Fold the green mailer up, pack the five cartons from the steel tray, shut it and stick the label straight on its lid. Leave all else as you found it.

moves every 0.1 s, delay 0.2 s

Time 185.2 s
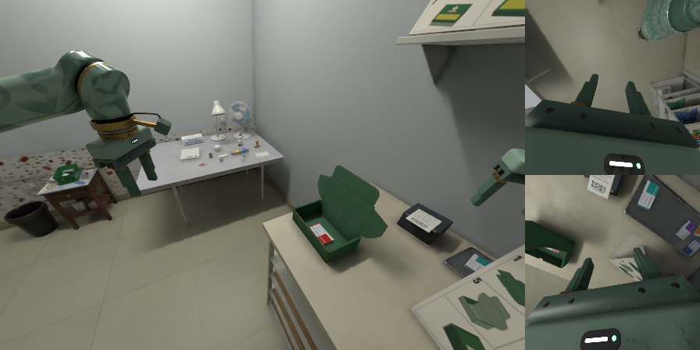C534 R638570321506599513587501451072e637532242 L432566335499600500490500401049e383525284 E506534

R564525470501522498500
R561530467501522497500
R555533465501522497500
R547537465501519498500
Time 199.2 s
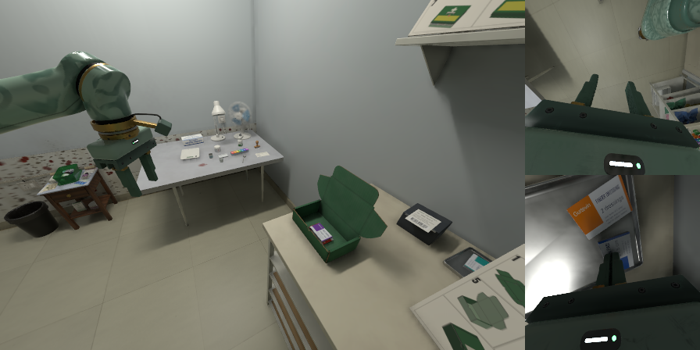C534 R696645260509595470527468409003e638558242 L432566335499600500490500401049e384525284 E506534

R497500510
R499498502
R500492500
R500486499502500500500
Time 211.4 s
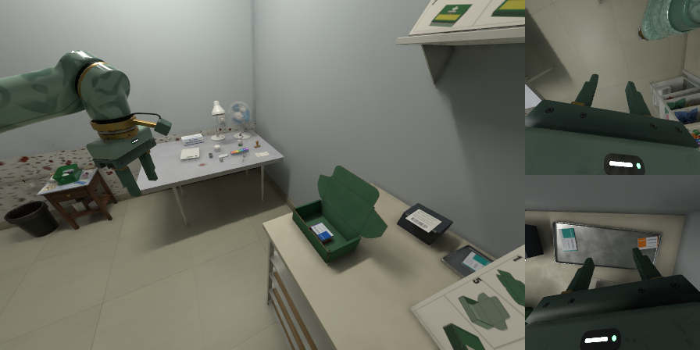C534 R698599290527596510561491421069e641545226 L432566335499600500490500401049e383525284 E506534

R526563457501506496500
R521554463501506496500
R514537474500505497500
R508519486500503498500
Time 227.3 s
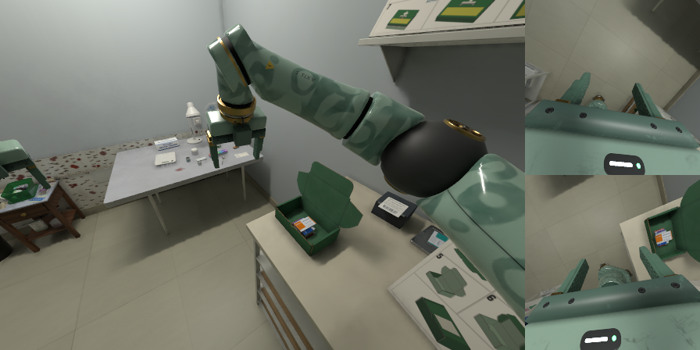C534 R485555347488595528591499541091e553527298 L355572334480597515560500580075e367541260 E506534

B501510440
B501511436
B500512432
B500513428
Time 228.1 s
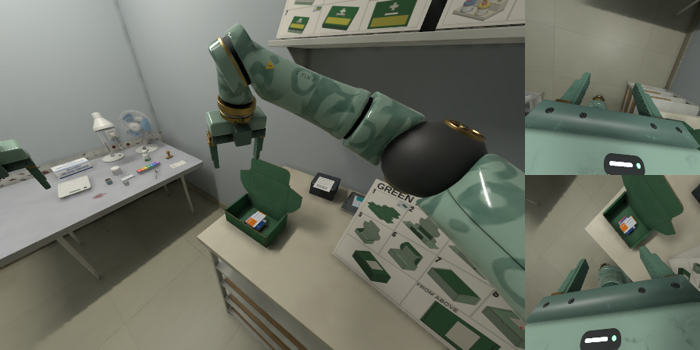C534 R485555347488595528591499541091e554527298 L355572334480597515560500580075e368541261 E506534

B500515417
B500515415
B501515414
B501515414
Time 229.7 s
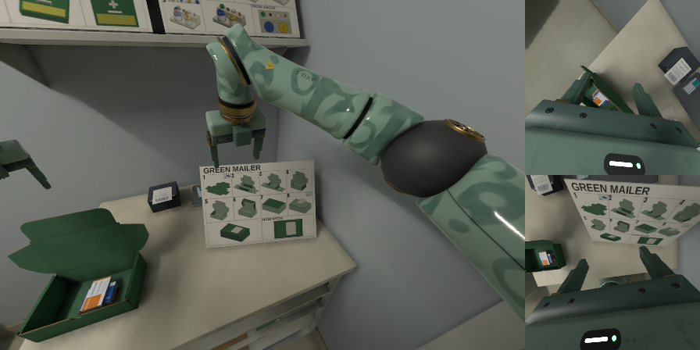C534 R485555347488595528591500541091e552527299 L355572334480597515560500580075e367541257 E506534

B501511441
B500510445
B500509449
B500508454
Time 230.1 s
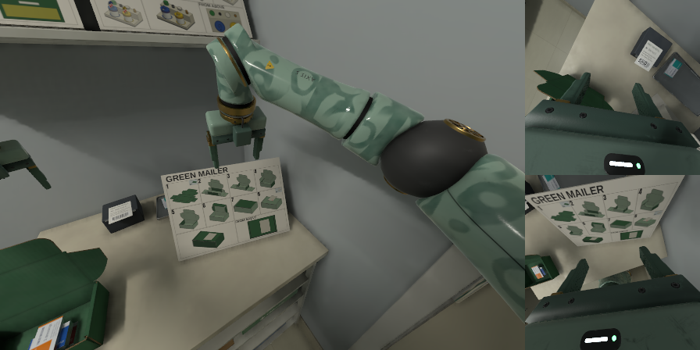C534 R485555347488595528591500541091e553527298 L355572334480597515560500580075e367541260 E506534

B500507459
B500507464
B500506470
B500504475
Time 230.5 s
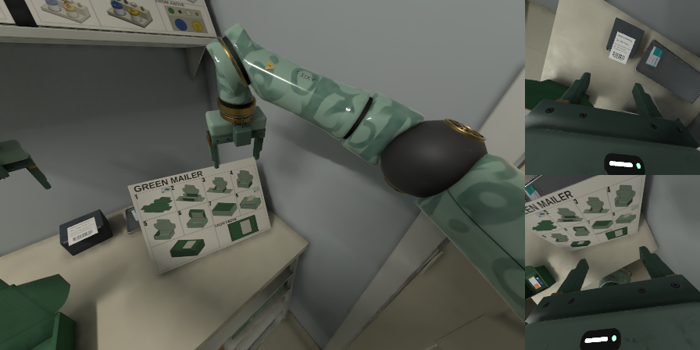C534 R485555347488595528591500541091e552527299 L355572335480597515560500580075e367541257 E506534

B500503481
B500503486
B500502492
hold
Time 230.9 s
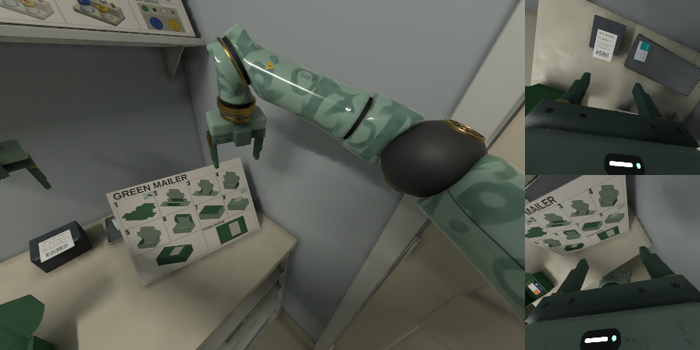C534 R485555347488595528591500541091e552527299 L355572335480597515560500580075e367541258 E506534

hold
hold
hold
hold
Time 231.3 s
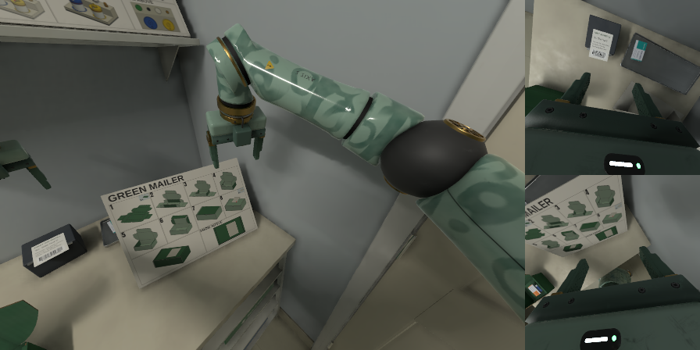C534 R485555347488595528591499541091e552527299 L355572335480597515560500580075e367541257 E506534

R500501500 L500501500
R500507500e503499500 L500507500e500509502
R501516501e505501501 L501515500e500520503
R501523501e507508503 L500523500e500528503
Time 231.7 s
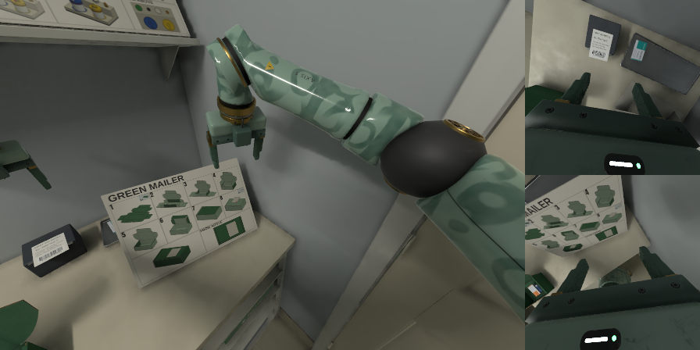C534 R485555347488595528591499541091e552524299 L355572334480597515560500580075e367539257 E506534

R500526501e506512504 L500527501e499530502
R500527500e506514504 L500528500e499528502
R500525499e506513504 L500526499e499526501
R500521499e505511503 L500521499500500500500e499524500
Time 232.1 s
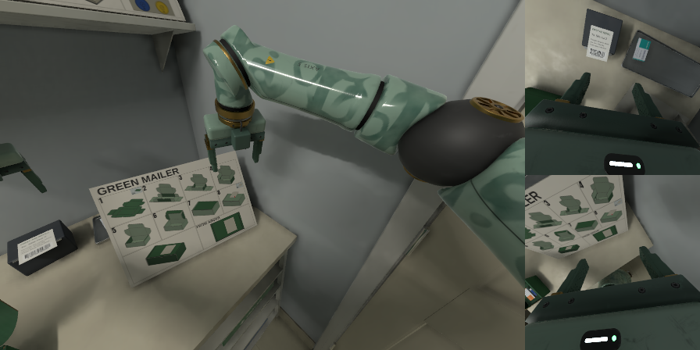C534 R485557343488595528591499541091e555519296 L354574330480597515560500580075e366541253 E506534

R500514498e503508502 L500515499e500521502
R500505498e502501499 L501506498e500512501
Re500496498 L500500498
L500498498
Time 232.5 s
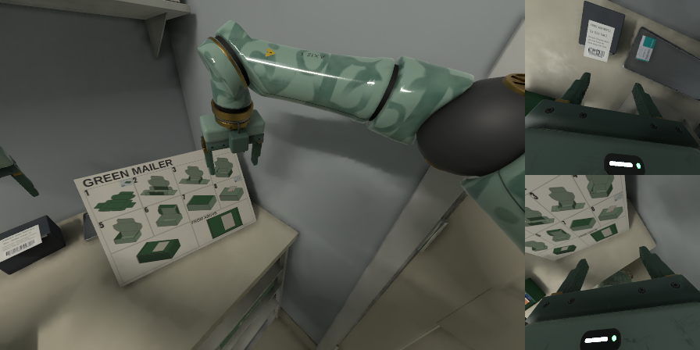C534 R485555339488595528591499541091e556514293 L354572327480597515560501580075e365542250 E506534

hold
hold
L490501511500505500503
L478501523499509499500
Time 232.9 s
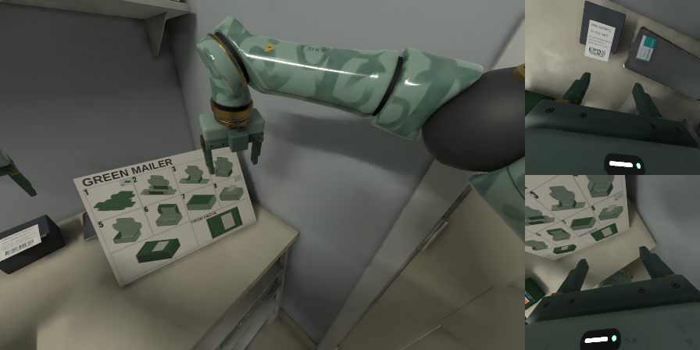C534 R485555340488595528591499541091e556514294 L354572327480597515560500580075e365542250 E506534

L468502535499511499495
R500500500 L464504541500510499500
L474507538499507499500
L488511532499504500500e522492541
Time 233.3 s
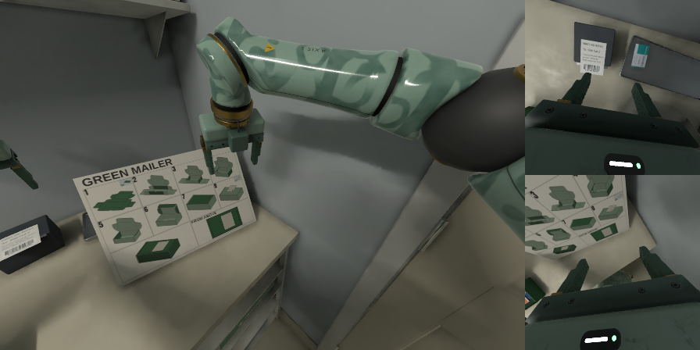C534 R485555340488595528591499541091e556514294 L342573340485598516571500570073e371543266 E506534

L505520531500500501500e518494530
L517529531500496500500e518502526
L522537528499495500500
L522542524500495500500
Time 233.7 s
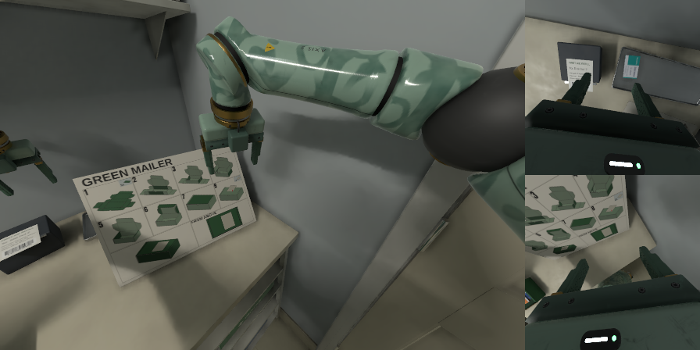C534 R485555340488595528591499541091e556514294 L342582354486598514572500570073e380542282 E506534

L520547520501495501500
L517551515502495502500
L514550512503495502500
L511545509503495502500
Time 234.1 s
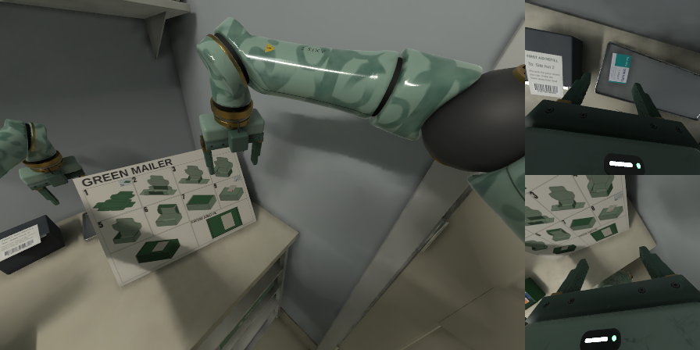C534 R485555340488595528591499541091e556514294 L350602363484598513566501575073e385551288 E506534

L506528506502496502500
L503511502
L501502500
hold
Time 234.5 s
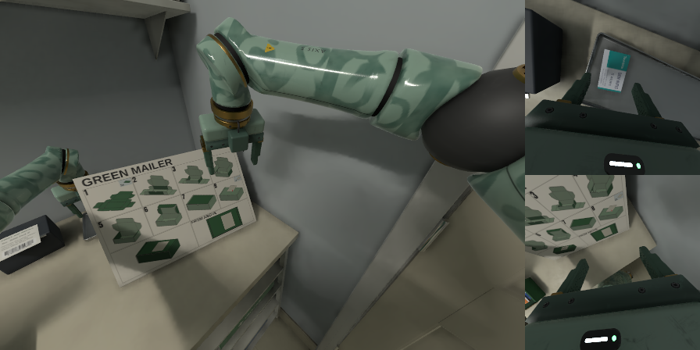C534 R485555340488595528591499541091e556514294 L353615365481597514562500579073e387557289 E506534

hold
hold
hold
L500511500501500501500
L500522501
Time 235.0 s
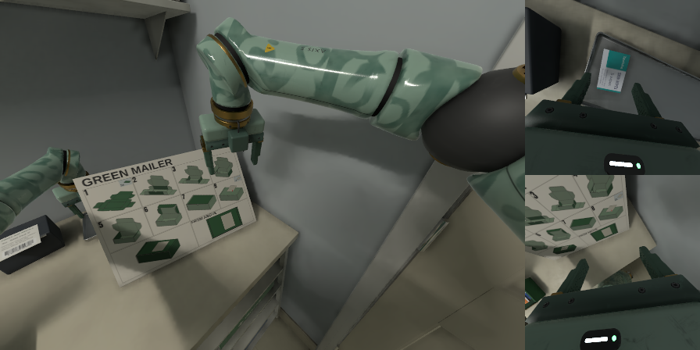C534 R485555340488595528591499541091e556514294 L353615366481597515562500579073e387557289 E506534

L501526501501500501500
L500523500
L500515499
L500505499
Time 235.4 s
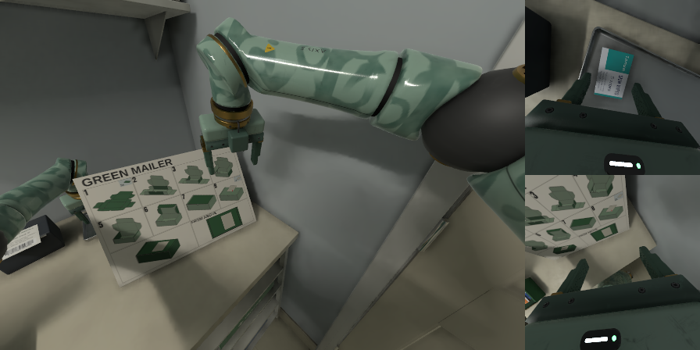C534 R485555340488595528591499541091e556514294 L353625366480597516562500579073e389562290 E506534

L500501500
hold
hold
hold
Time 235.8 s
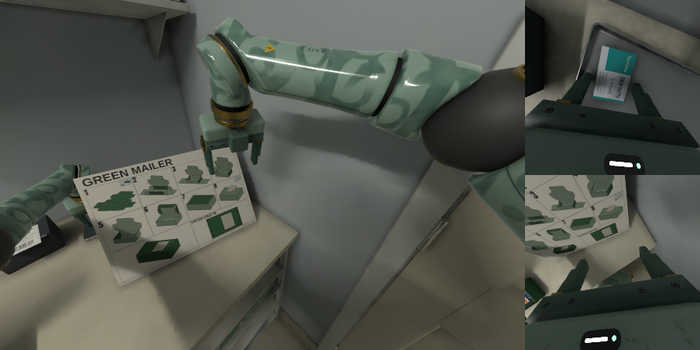C534 R485555340488595528591499541091e556514294 L353627366480597516562500579073e390563290 E506534

L500501500500500500476
hold
hold
hold
L500494499
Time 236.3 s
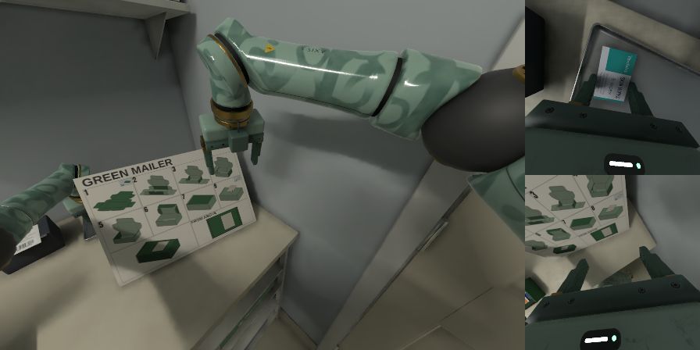C534 R485555340488595528591499541091e556514294 L353627366480597516562500579054e390563290 E506534

L500482499
L500471500
L501468500
L500475499
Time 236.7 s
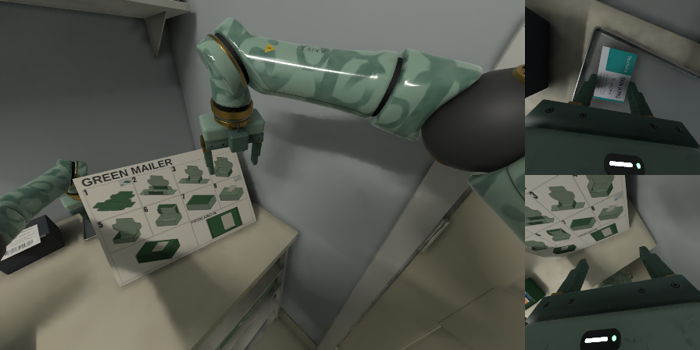C534 R485555340488595528591499541091e556514294 L353620366480597516562500579053e387560289 E506534

hold
hold
hold
hold
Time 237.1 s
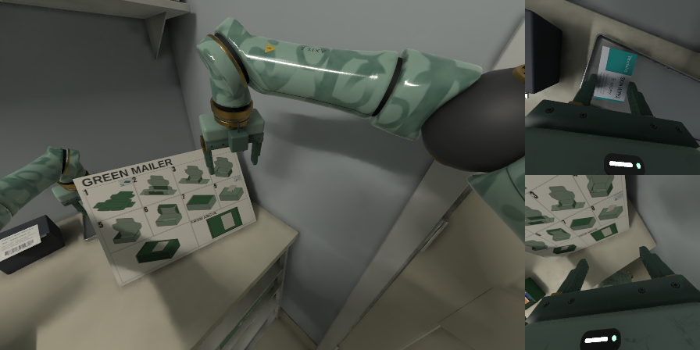C534 R485555340488595528591499541091e556514294 L353614366480597516562500579053e386557288 E506534

hold
L505479502499500498500
L509458503497501497500
L510447501497504497500
L509446498498507498500
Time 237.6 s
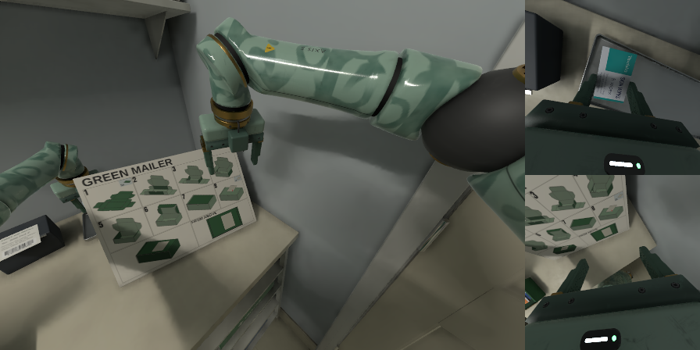C534 R485555340488595528591499541091e556514294 L355606367482597514562500578053e387553290 E506534

L508448491499511499500
L510450484500514500500
L513452476500515500500
L515453471499516500500
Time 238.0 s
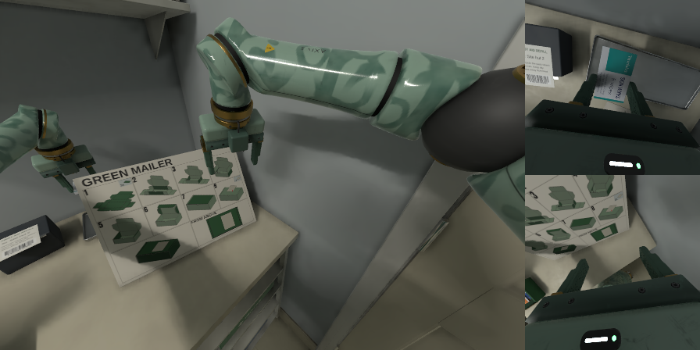C534 R485555340488595528591499541091e556514294 L359584364486598516573500568053e382543285 E506534

L517455467499516500500
L519457465500516499500
L520460463500516499500
L520463463500516500500
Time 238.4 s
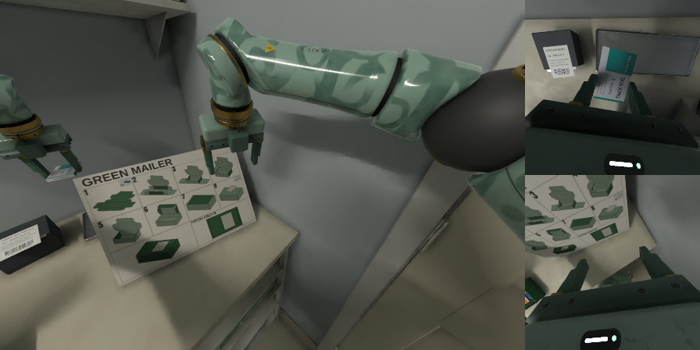C534 R485555340488595528591499541091e556514294 L366564351489598519587500549053e374537273 E506534

L517473471500514500500
L512483480500511500500
L506493490500506500500
L502498496
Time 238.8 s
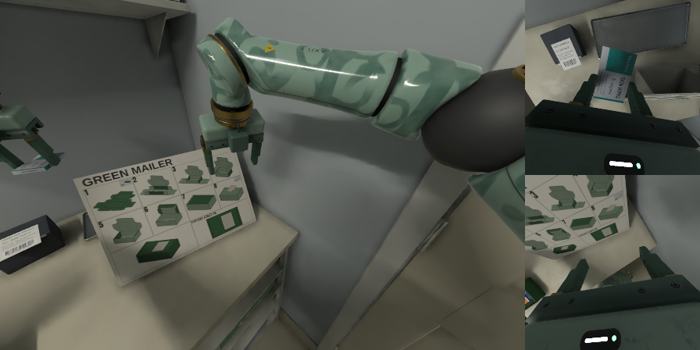C534 R485555340488595528591499541091e556514294 L373553339493597522595500530053e370535264 E506534

hold
hold
hold
B498502504
B495506512
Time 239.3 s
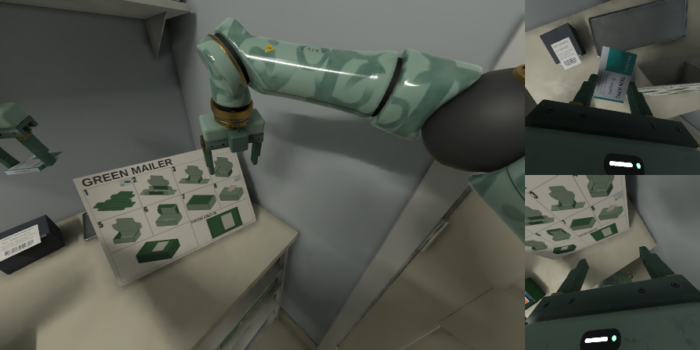C534 R485555340488595528591499541091e556514294 L374552338493597522596500529053e370535263 E506534

B492510521
B488514529
B484518537
B481521545
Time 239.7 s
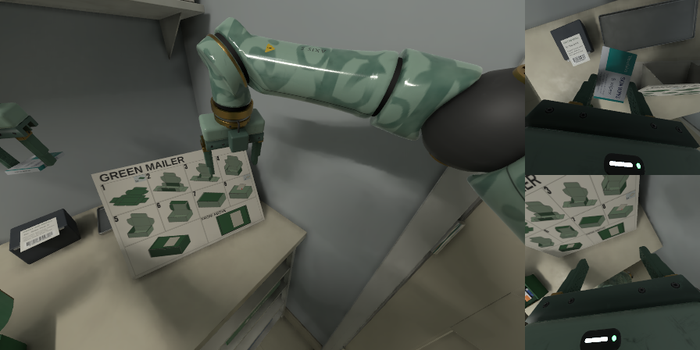C534 R485555340488595528591499541091e558514293 L374552337493597522596500529053e371535266 E506534

B479524551
B476526557
B473529563
B471531567
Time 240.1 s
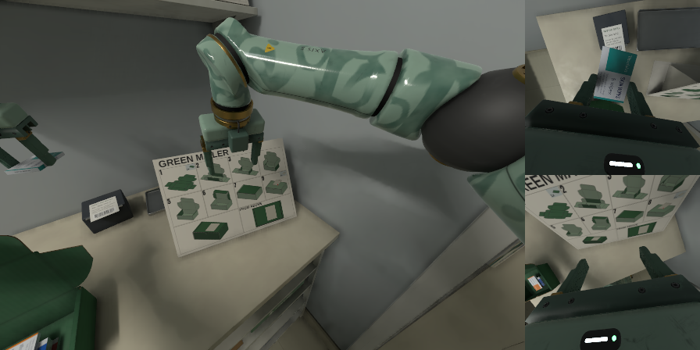C534 R485555340488595528591499541091e556514293 L374552337493597522596500529053e370535263 E506534

B470532570
B469533572
B469534574
B469533573
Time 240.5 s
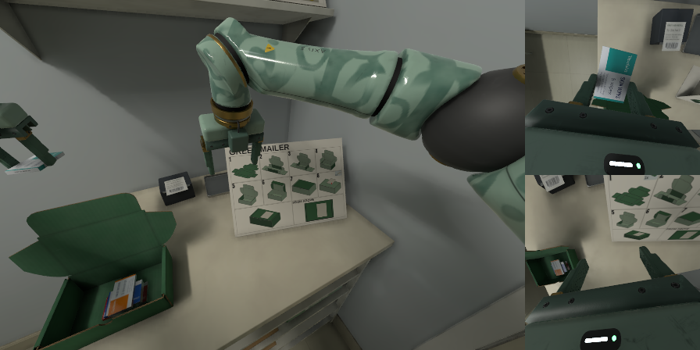C534 R485555340488595528591499541091e556514293 L374552338494597522596500529053e370535263 E506534

B469532572
B470532570
B472531566
B473529562
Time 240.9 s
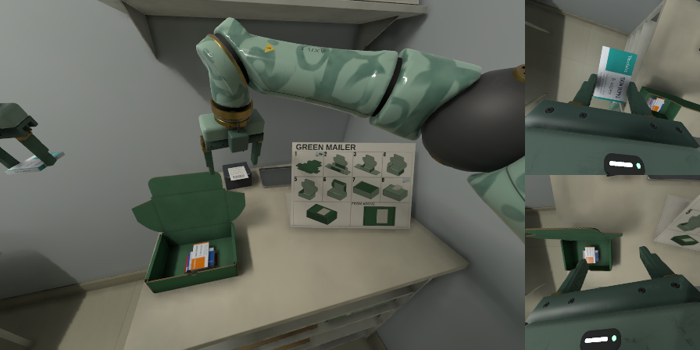C534 R485555340488595528591499541091e556514294 L374552338494597522596500529053e370535263 E506534

B476526557
B479524551
B482521544
B485517537
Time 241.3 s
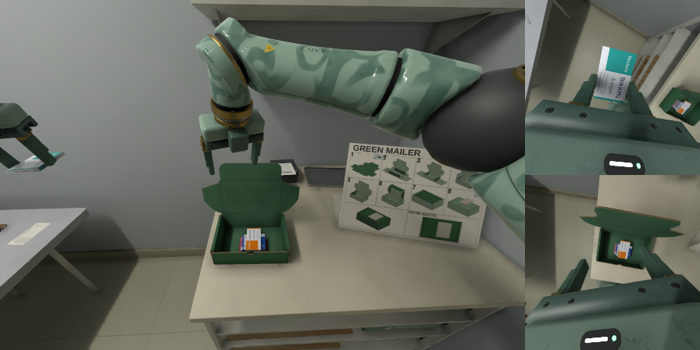C534 R485555340489595528591499541091e558514294 L374552338494597522596500529053e372535266 E506534

L502499500 B488513529
B491509520
B495505511
hold
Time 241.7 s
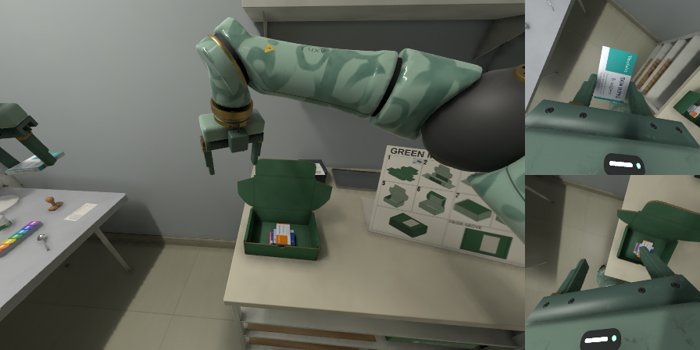C534 R485555340489595528591499541091e556514294 L374552338494597522596500529053e370536264 E506534

hold
hold
hold
hold
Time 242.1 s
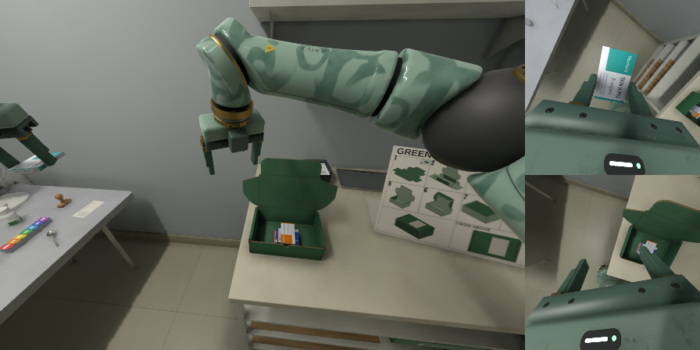C534 R485555340488595528591499541091e556514294 L374552338493597522596500529053e370535263 E506534

hold
hold
R500501500 L500501500
R500505500e501503501 L500505500e500506502
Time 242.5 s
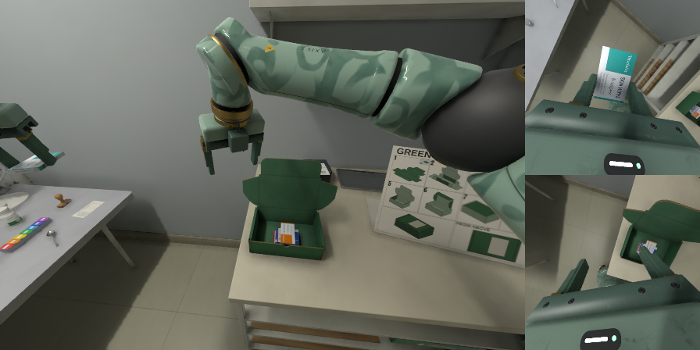C534 R485555340488595528591499541091e556514294 L374552338494597522596500529053e370535263 E506534

R500512500e502508502 L500512500e500514503
R501518501e503514504 L500518501e499521504
R501523502499500500500e503519506 L500523501499500500500e499527504
R500526501e504521508 L501526500e498528503
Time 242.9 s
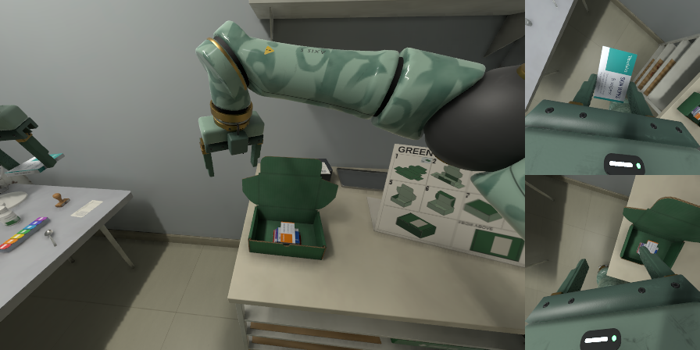C534 R484555338488595528591499541091e556513293 L373552336493597522596500529053e369536262 E506534

R500525499e504520508 L501526500e498525501
R500519499e503516506 L500519499e498520501
R500518499e503515506 L500517499e499520501
R500516500e502514505 L500516500e499519502
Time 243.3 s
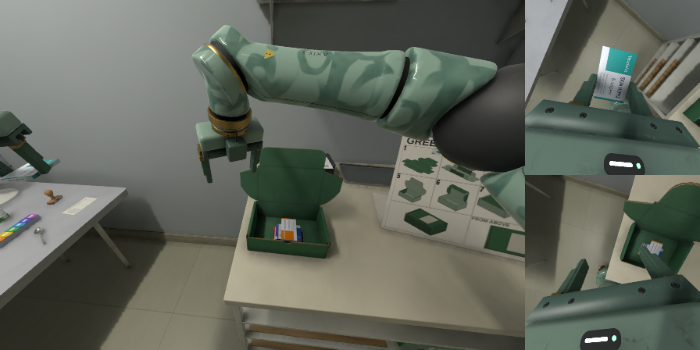C534 R484557334488596527591500540091e557513292 L373555332493597521596500529053e368538259 E506534

R500516500e502515506 L500517500e499518502
R500517499e503515506 L500516499e499519502
R500517499e503515506 L501517499e499519502
R500515499e502515506 L501515500e499518502
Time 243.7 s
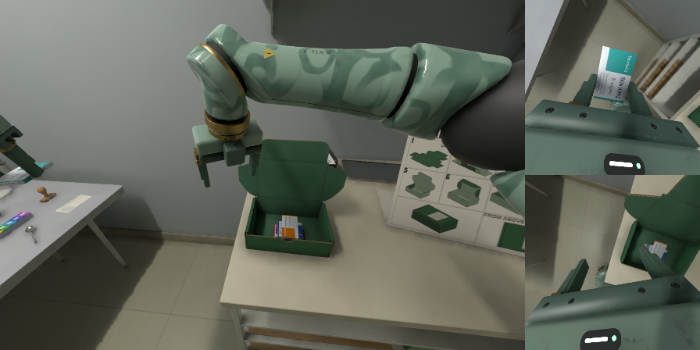C534 R484558331488596527591500541091e558512291 L373555328493597521596500529053e367539256 E506534

R500514499e502514506 L500515500e499518502
R500515499e502514506 L500515499e499519502
R500516500e503515506 L500516499e499519502
R500516500e503515506 L500517499e499519502
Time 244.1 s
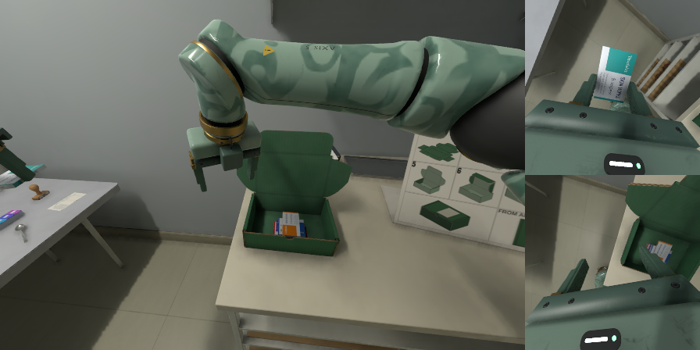C534 R483557326488596527591500540091e558509289 L372554324494597521596500529053e366539252 E506534

R500516499e503515506 L500516499e499520501
R500516498e503515506 L500516498e499521502
R500516498e503515506 L500515498e499522502
R500512498e502514506 L500512498e500522504
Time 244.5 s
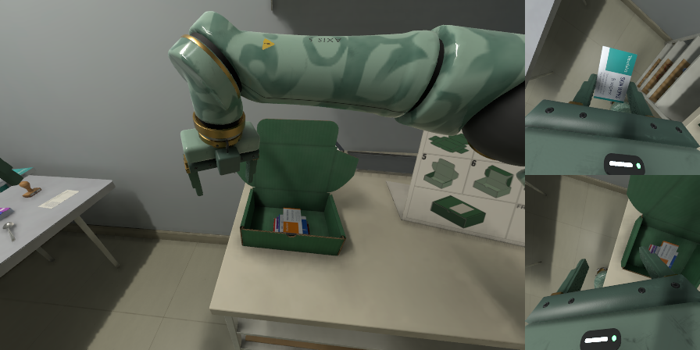C534 R483556322488596527591500541091e559508287 L372553320494597521596500529053e366540248 E506534

R500506498501500500500e502507503 L500507498e500514502
R500501498 L500502498501500500500e500505499
R500498498
L501499499
